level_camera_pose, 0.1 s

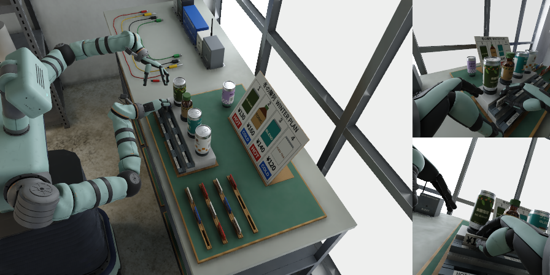R -133 1027 997, 41 70 58, 86 -51 0, 4, tips 13 44 99, 19 63 106, 3 60 105. L -171 974 1079, 7 71 -70, -99 0 -10, 74, tips 13 5 105, 18 -80 107, 4 -84 106. Base. Camera 1089, 3 78 63, 100 -4 0
R467757499541570558586449500004t500500500i500500500m500500500 L457744520507571430401500490074t500500500i500500500m500500500 B500500500

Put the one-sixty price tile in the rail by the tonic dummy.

R467756499541570558586449500004 L457744520507571430401500490075i500496499
